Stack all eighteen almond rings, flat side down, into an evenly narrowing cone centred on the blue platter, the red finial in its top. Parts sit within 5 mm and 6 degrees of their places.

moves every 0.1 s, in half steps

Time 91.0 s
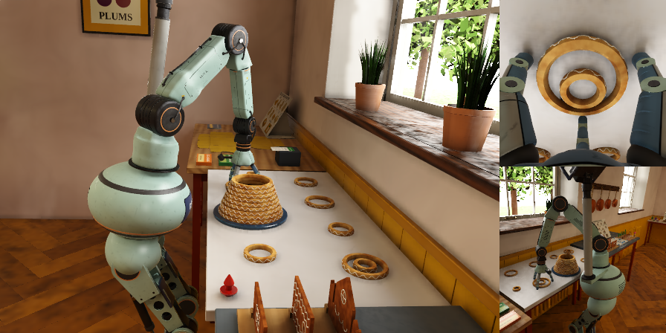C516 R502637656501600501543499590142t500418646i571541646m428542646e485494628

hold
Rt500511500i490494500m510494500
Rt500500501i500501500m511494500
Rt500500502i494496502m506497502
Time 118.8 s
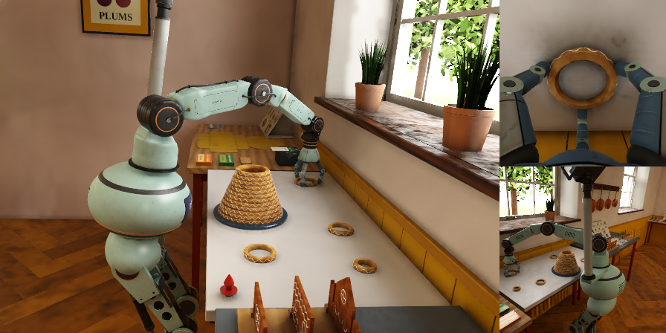C516 R573636680501600501542499591098t500441647i550528647m452526646e509538632

hold
R498484498
R495460493
R488436479
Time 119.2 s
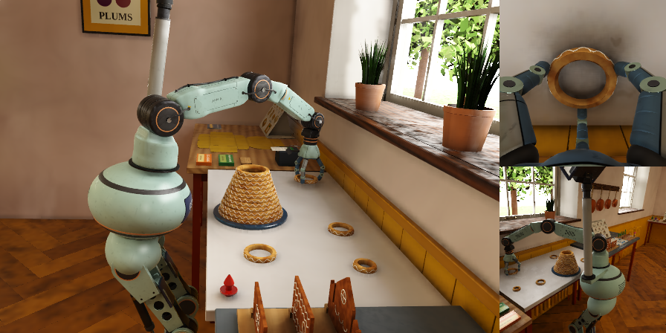C516 R572630679500600500542500591098t500441647i550528647m453526646e509534631

R476426460
R461432440
R450442425
R447446417
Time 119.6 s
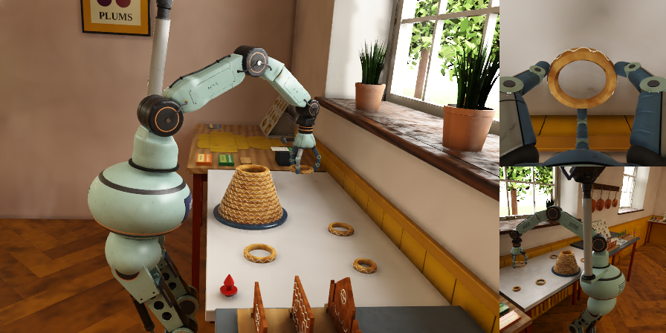C516 R564616665501600501542499591098t500441647i550528647m453526646e504511623

R447448417498502502500
R447448417
R447450417
R447450417
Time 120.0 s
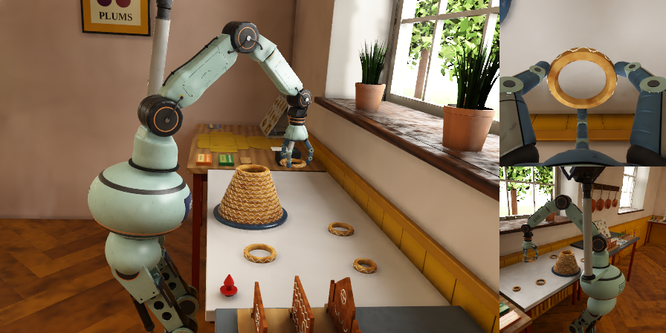C516 R552605647501600500542499591098t500441647i550528647m453526646e494492612

R447448415
R449448417
R447448415
R447452417
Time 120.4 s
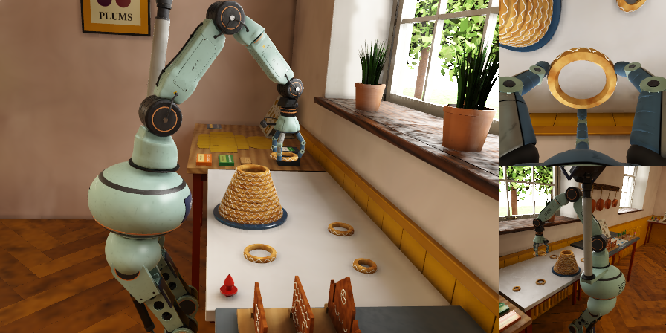C516 R541594629501600500542499591098t500441647i550528647m453526646e482478599

R445454415
R446462413
R444470411
R442480408
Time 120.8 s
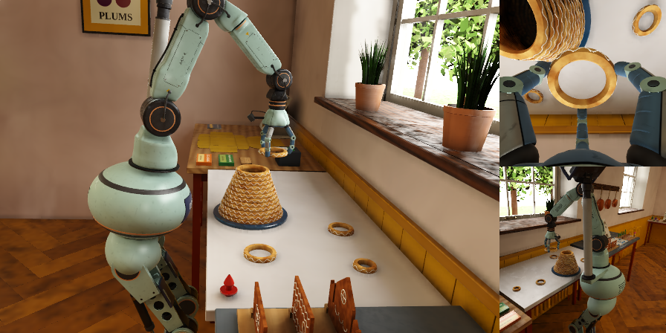C516 R528587610501600500542499591098t500441647i550528647m453526646e467469589

R442490408
R442496408
R444502409
R451518421
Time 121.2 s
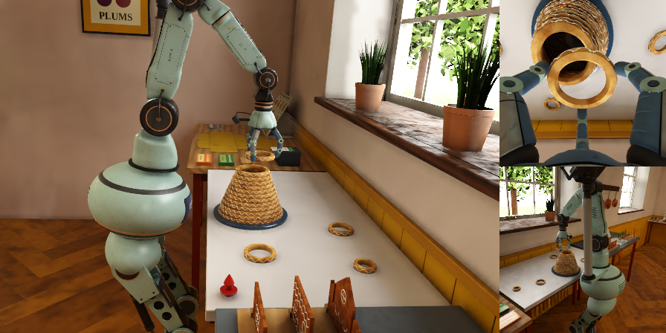C516 R516587590501600500542499591098t500441647i550528647m453526646e454465582

R463532440
R481538466
R495536488i483492499m515494499
R500522498
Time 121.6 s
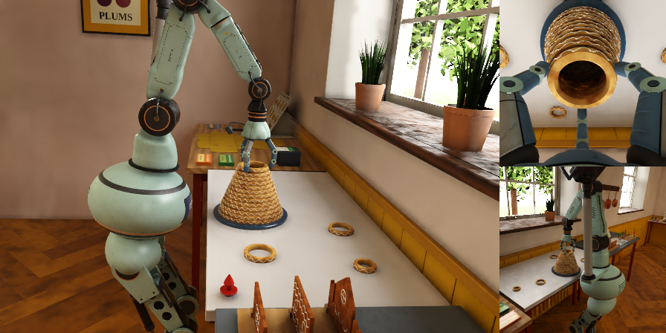C516 R512594584500600500542500591098t500441647i550528647m453526646e456465581

R500506500500500500500
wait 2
Rt500507500i488494500m512496500
R500502500t500502500i496498500m504499500
Rt500499500i501501500m499501500
Rt500497500i503502500m497502500
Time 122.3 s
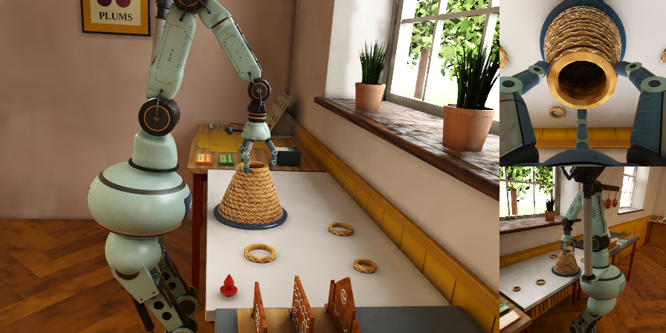C516 R512594584500600500542500591101t500439647i551529646m451527646e456465581

Rt500495500i504502500m496502500
hold
Rt500499500i501501500m496503500
Rt500502500
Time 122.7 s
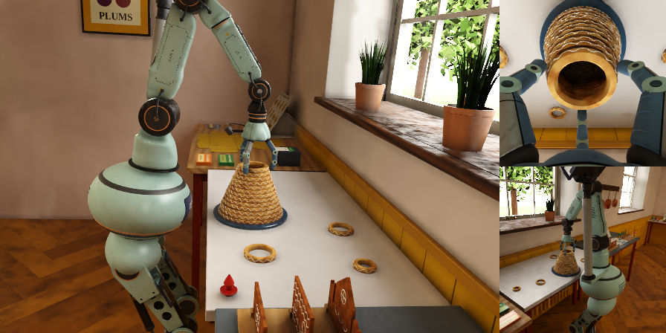C516 R512595584500600500542500591109t500436647i554531647m447529646e456465581

R500496500
R500478498
R501460492m500501500
R503452468
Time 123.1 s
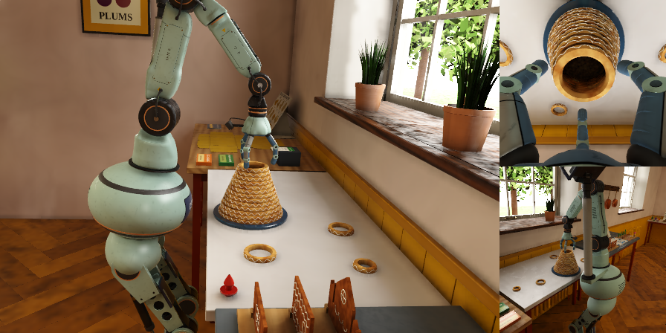C516 R512589582500600500542500591109t500437647i554531647m446531646e452464581

R505456440
R508474414
R509494400
R509506394
